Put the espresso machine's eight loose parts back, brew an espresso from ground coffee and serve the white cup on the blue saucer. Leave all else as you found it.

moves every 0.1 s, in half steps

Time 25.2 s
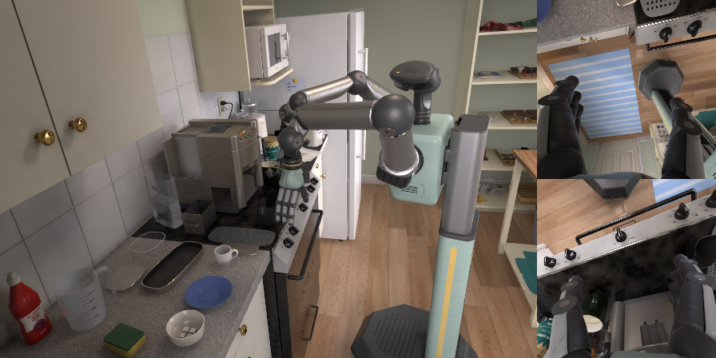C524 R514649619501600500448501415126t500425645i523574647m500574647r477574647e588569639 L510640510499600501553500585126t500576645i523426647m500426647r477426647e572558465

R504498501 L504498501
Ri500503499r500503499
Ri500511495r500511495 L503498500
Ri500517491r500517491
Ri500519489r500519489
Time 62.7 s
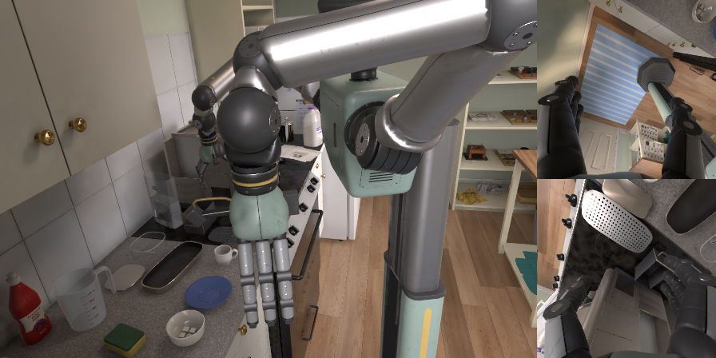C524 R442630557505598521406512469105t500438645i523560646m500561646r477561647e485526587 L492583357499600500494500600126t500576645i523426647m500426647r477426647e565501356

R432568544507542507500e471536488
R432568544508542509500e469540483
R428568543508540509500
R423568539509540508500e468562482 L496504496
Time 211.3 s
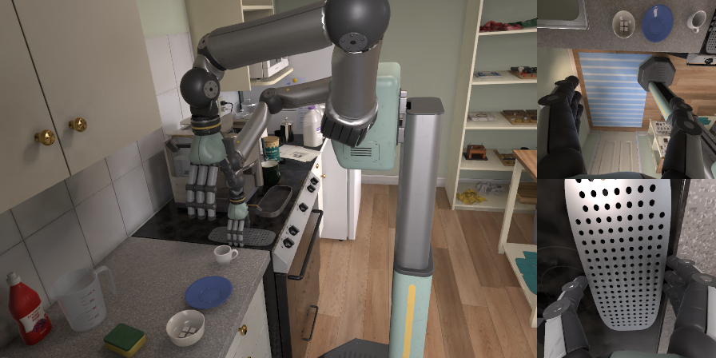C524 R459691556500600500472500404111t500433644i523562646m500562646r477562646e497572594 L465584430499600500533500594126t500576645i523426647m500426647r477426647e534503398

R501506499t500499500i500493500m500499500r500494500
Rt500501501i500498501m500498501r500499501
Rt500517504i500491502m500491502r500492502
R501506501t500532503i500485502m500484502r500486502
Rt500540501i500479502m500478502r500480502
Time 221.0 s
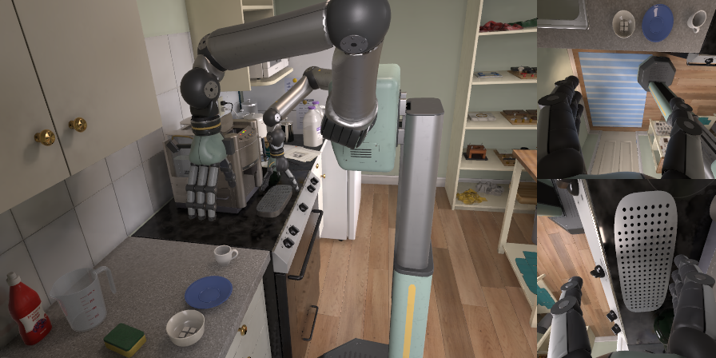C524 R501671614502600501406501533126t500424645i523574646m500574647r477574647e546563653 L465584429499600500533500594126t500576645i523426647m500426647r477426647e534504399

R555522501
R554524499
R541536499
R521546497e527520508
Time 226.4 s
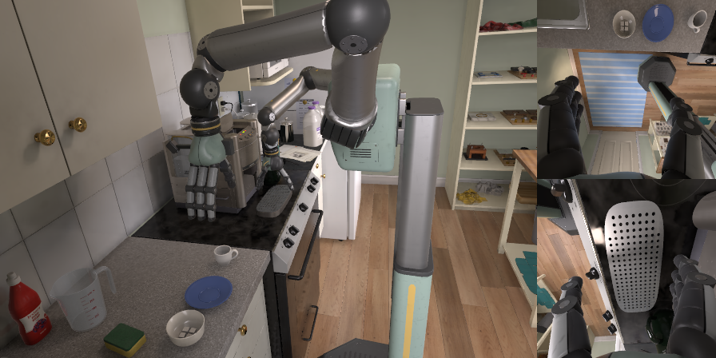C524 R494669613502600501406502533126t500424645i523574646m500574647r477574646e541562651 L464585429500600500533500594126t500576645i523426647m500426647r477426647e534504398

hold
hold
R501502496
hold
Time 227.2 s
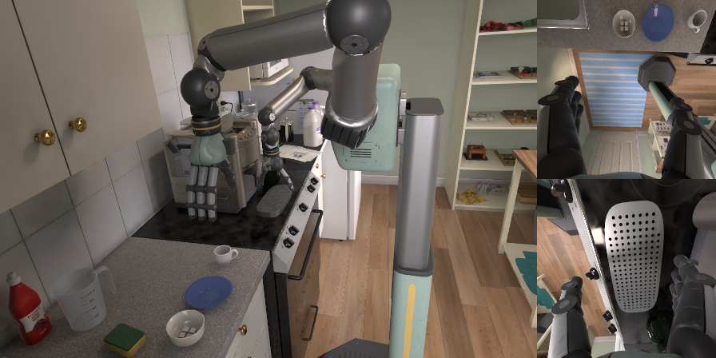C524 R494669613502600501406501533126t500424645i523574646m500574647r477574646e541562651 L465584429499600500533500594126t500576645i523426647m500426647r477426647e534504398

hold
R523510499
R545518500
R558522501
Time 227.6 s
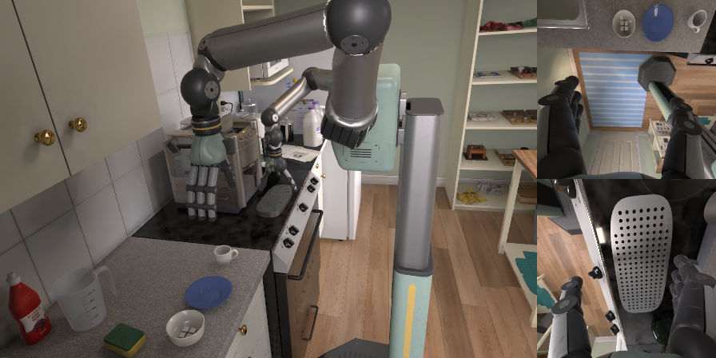C524 R499671614502600501406501533126t500424645i523574646m500574647r477574646e544563653 L465585429499600500533500594126t500576645i523426647m500426647r477426647e534504398

R558522501
R557524499
R549526498
R534538498e541514514
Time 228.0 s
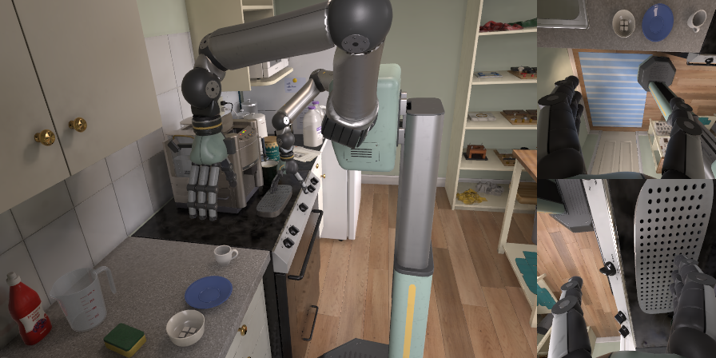C524 R510675614501600501406501533126t500424645i523574646m500574647r477574646e552566656 L465584430499600500533500594126t500576645i523426647m500426647r477426647e534504398

R518546497
R505532497
R503512497
hold
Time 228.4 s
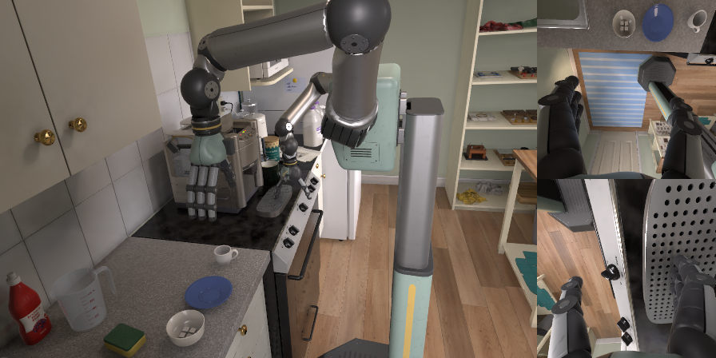C524 R513682614502600501406501533126t500424645i523574646m500574647r477574646e552569656 L465584429499600500533500594126t500576645i523426647m500426647r477426647e534504398

hold
hold
hold
hold
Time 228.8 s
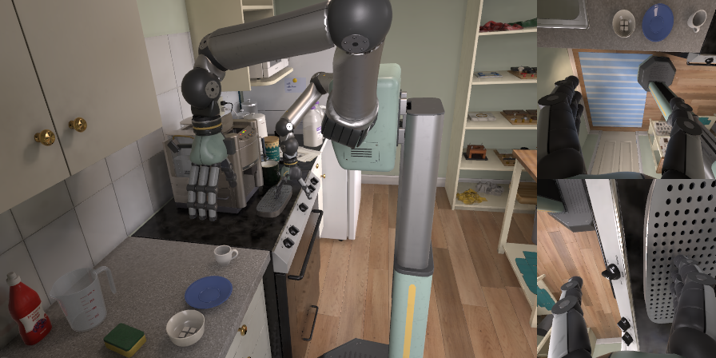C524 R513682614502600501406501533126t500424645i523574646m500574647r477574646e552569656 L465584429499600500533500594126t500576645i523426647m500426647r477426647e534504398

R498498496
hold
hold
hold
R503504497
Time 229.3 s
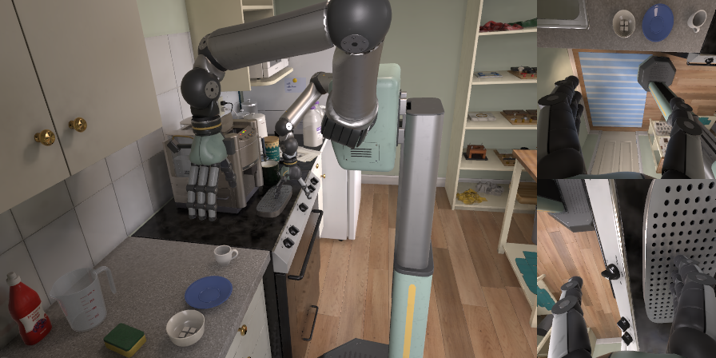C524 R513682614502600501406501533126t500424645i523574646m500574647r477574646e552569656 L465584429499600500533500594126t500576645i523426647m500426647r477426647e534504398

R503508497
R501510496
R500512497
R500512497
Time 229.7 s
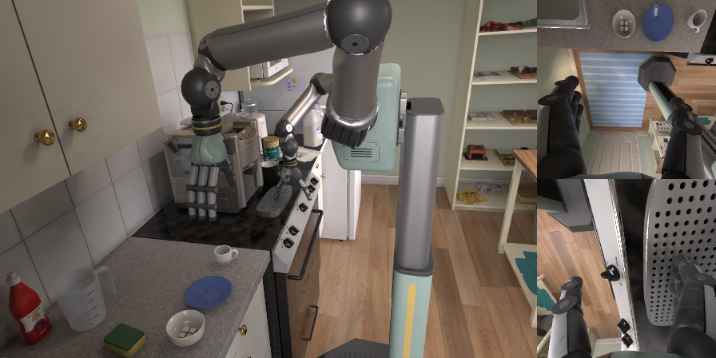C524 R513684615501600501406501533126t500424645i523574646m500574647r477574646e552570656 L465584429499600500533500594126t500576645i523426647m500426647r477426647e534504398

R501498496 L502502494
Rr500499500
hold
hold
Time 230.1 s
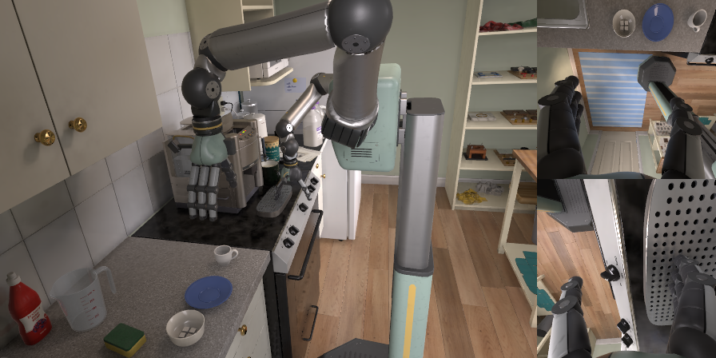C524 R513684615501600501406501533126t500424645i523574646m500574647r477574646e552570656 L465584429499600500533500594126t500576645i523426647m500426647r477426647e534504398

hold
hold
hold
R498502496
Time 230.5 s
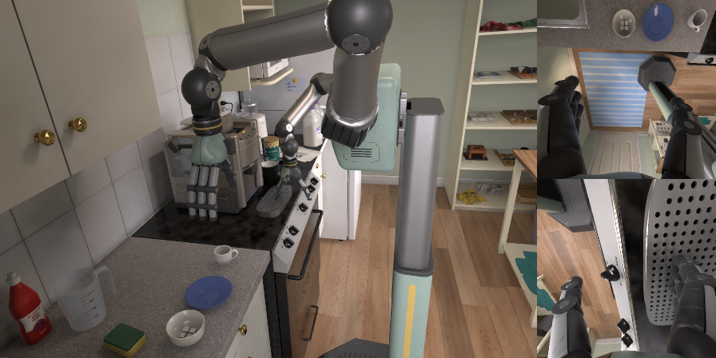C524 R513684614501600501406501533126t500424645i523574646m500574647r477573646e552570656 L465584429499600500533500594126t500576645i523426647m500426647r477426647e534504398

R497502497499500499500
R496502499
R494502498r500501500
R495502493m500499500
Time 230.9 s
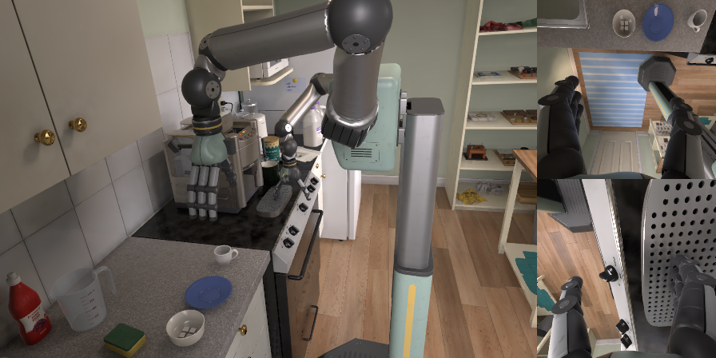C524 R512684615502600500406502533126t500424645i523574646m500574647r477574646e552570656 L465584429499600500533500594126t500576645i523426647m500426647r477426647e534504398

R497502492i500500501
R498502490
R501502490
R503502497
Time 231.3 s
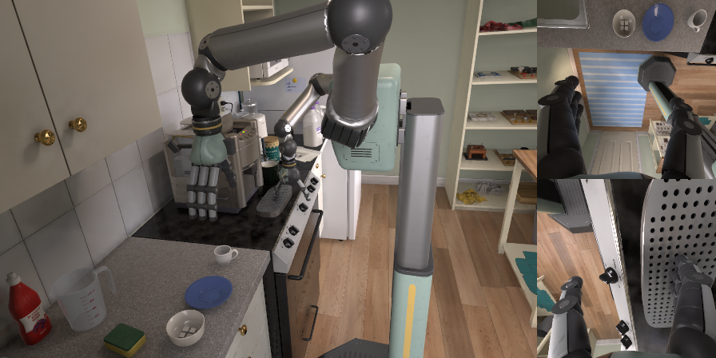C524 R512684614502600500406501534126t500424645i523575647m500574646r477575646e551570655 L465584429499600500533500594126t500576645i523426647m500426647r477426647e534504398

R506502502r500499501
R506502505i500498500 L501502496
R505502507r500498501
R503502505
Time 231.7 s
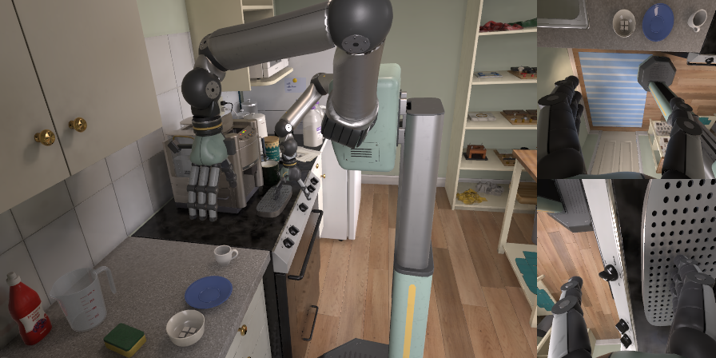C524 R512684615501600500406501533126t500424645i523574647m500574646r477574647e553570656 L465584429499600500533500594126t500576645i523426647m500426647r477426647e534504398

R502502504i500499500
R501502499
R501502490r500499500
R501502487
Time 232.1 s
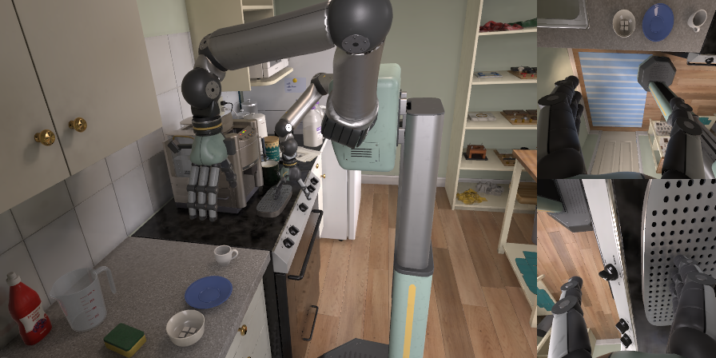C524 R513684615502600500406501533126t500424645i523574646m500574646r477574647e553570656 L465584429499600500533500594126t500576645i523426647m500426647r477426647e534504398

R501502490
hold
R502502494
Ri500500501
hold
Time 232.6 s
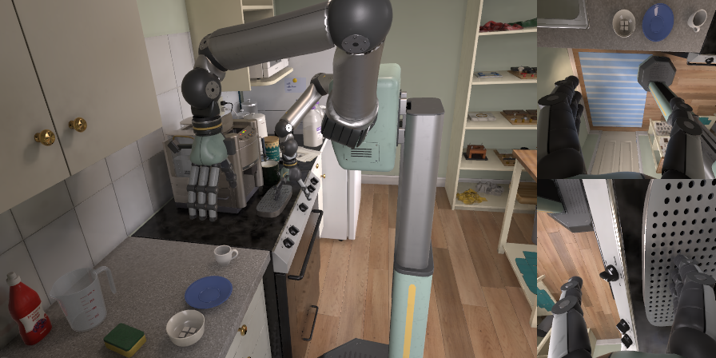C524 R513684615501600500406501534126t500424645i523574647m500574646r477574647e553570656 L465584429499600500533500594126t500576645i523426647m500426647r477426647e534504398

R501496496500500500500
R500476494501498499500
R494454495i500499500
R477452493r500501500
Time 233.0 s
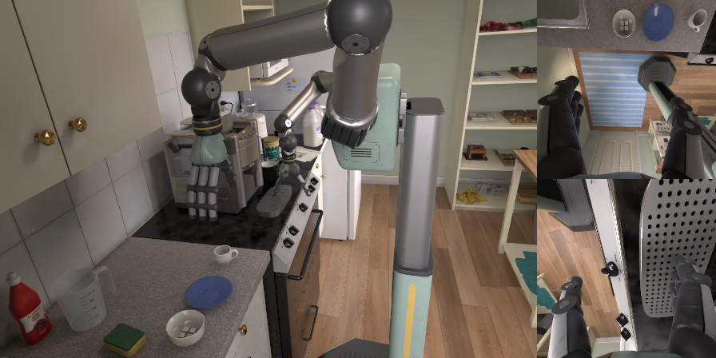C524 R512678615502600501406501533126t500424645i523574647m500574647r477573647e553568656 L465584429499600500533500594126t500576645i523426647m500426647r477426647e534504398

R460464491i500500499
R446472492
R443476492
R443478492i500501500r500499500e477484490
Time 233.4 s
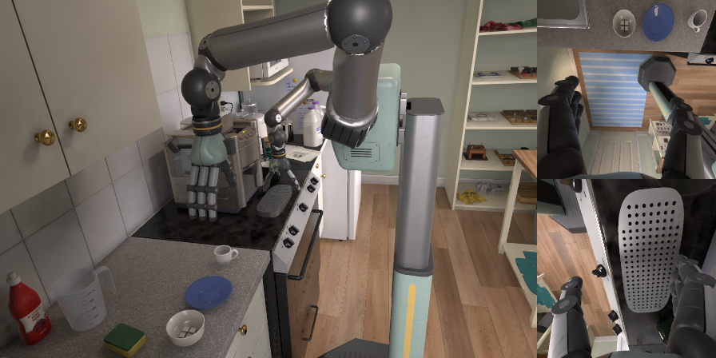C524 R500671613502600501406502533126t500424645i523573646m500574647r477575647e546565654 L465585429499600500533500594126t500576645i523426647m500426647r477426647e534504398

R448480492
R468488493
hold
R501500499
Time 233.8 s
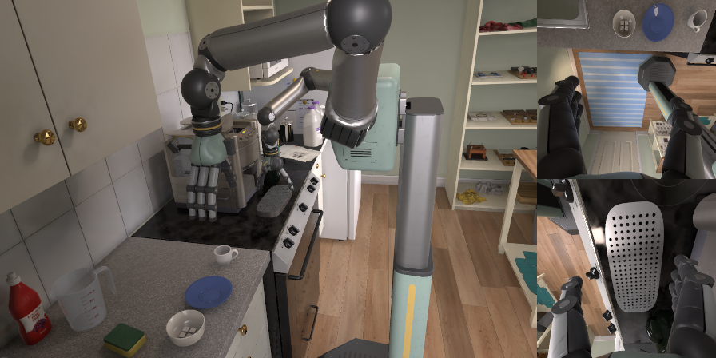C524 R494669613502600501406502533126t500424645i523574647m500574647r477574647e541563651 L465585429499600500533500594126t500576645i523426647m500426647r477426647e534504398

hold
hold
hold
R522506509
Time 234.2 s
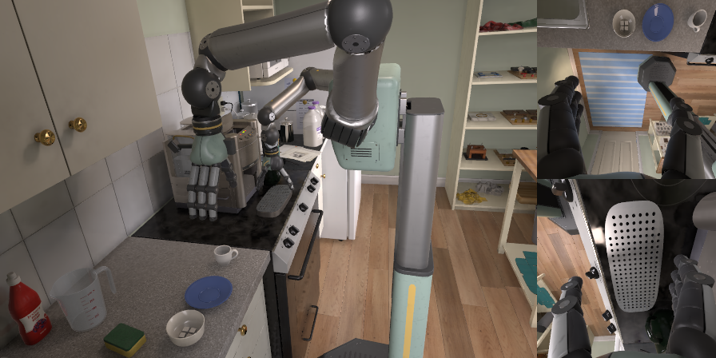C524 R494669613502600501406502533126t500424645i523574647m500574647r477574647e541562651 L465584429499600500533500594126t500576645i523426647m500426647r477426647e534504398

R544512523
R556514531
R554512532
R554512529
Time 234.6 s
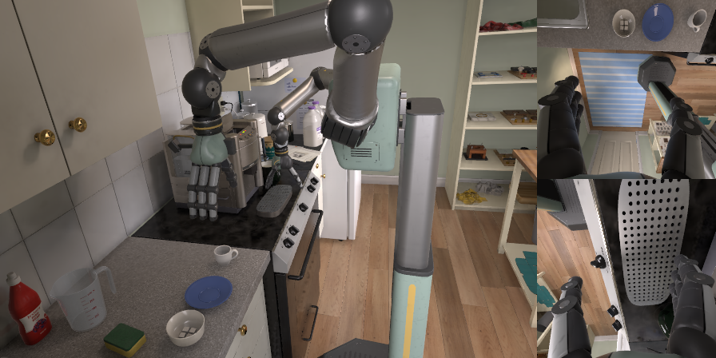C524 R506672621502600501406502533126t500424645i523574647m500574647r477574647e552564656 L466584429499600500533500594126t500576645i523426647m500426647r477426647e534504398

R551512529
R550512528
R550514528
R551514529
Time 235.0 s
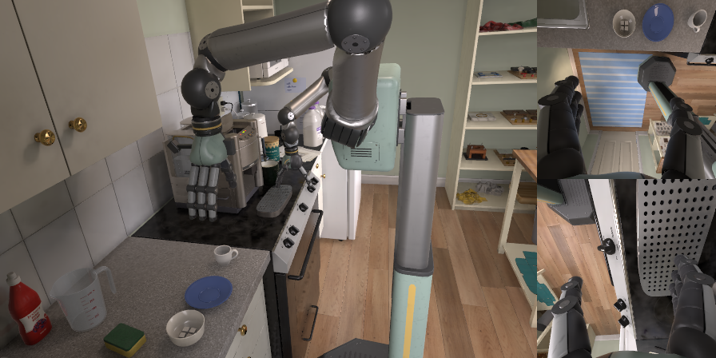C524 R517674628502600500406502533126t500424645i523574647m500574647r477574647e565565660 L465585429499600500533500594126t500576645i523426647m500426647r477426647e534504398

R548516527
R535532518e544504504
R520544507501500499500e516508500
R504530501e513512501
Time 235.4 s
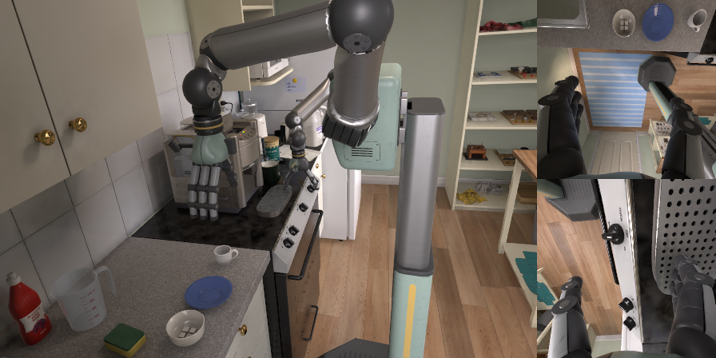C524 R524681632503600501406502533126t500424645i523574647m500574647r477574647e572566661 L466584429499600500533500594126t500576645i523426647m500426647r477426647e534504398

R500512497e517508502
hold
hold
hold
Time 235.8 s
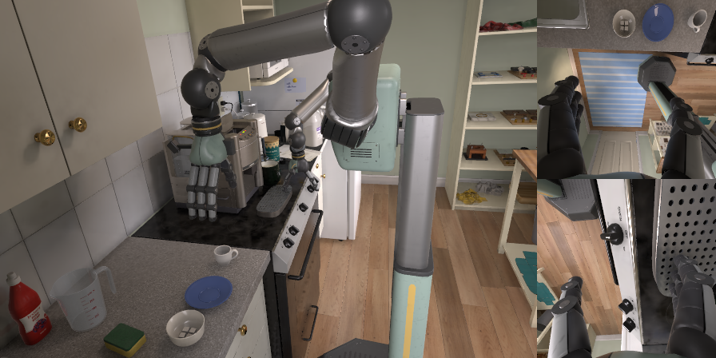C524 R523682632502600501406502533126t500424645i523574647m500574647r477574647e572567661 L465585429499600500533500594126t500576645i523426647m500426647r477426647e534504398

hold
R501502496
R500508494
R500512494
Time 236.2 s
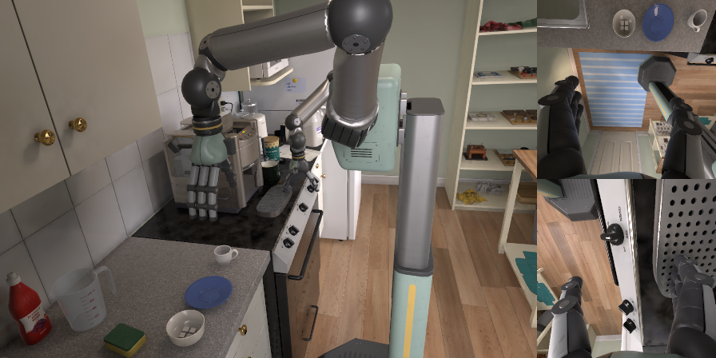C524 R523683632502600501406502533126t500424645i523574647m500574647r477574647e571567660 L465584429499600500533500594126t500576645i523426647m500426647r477426647e534504398

R501512496
R501510499m500501500
R503498497 L502502494
hold
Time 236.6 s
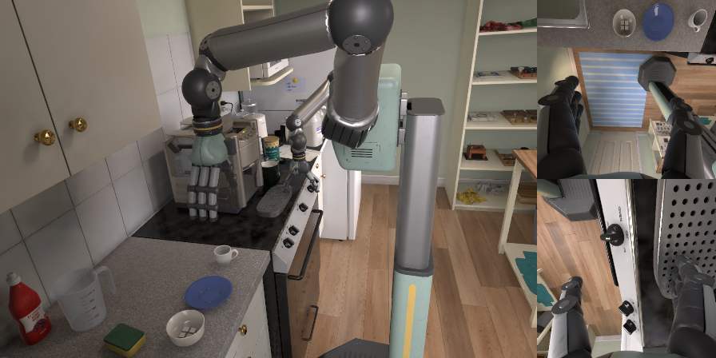C524 R523683632502600501406501533126t500424645i523575646m500575646r477574647e572568660 L466585429499600500533500594126t500576645i523426647m500426647r477426647e534504398

Rm500499500
hold
hold
L502502494
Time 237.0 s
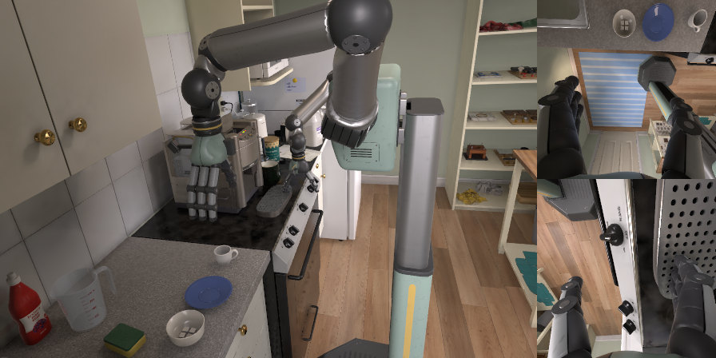C524 R523683632502600501406502533126t500424645i523574647m500574646r477574647e571568660 L465585429499600500533500594126t500576645i523426647m500426647r477426647e534504398

hold
R500502497500502500500i500499500
R499502499
R496502499
